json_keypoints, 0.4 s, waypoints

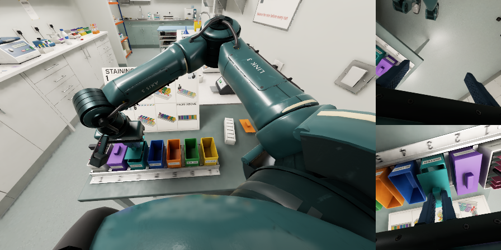R 415 -41 120, 26 -15 -95, 50 86 1, 13. L 299 250 277, 0 0 -100, 0 100 0, 110. Base. Head -34 45. Camera 97 -46 468, 59 -40 -70, -57 -82 0
{"right": {"points": [383.7, -23.1, 234.5, 407.1, -54.8, 120.0, 423.7, -26.2, 120.3]}, "left": {"points": [299.4, 249.5, 396.9, 299.3, 314.5, 276.9, 299.5, 184.5, 276.9]}, "base": [0.0, 0.0, 0.000], "head": [-0.601, 0.778]}

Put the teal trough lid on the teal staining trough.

{"right": {"points": [385.7, -20.6, 225.0, 410.0, -52.2, 110.9, 424.9, -27.2, 110.9]}, "base": [0.0, -0.1, 0.000]}
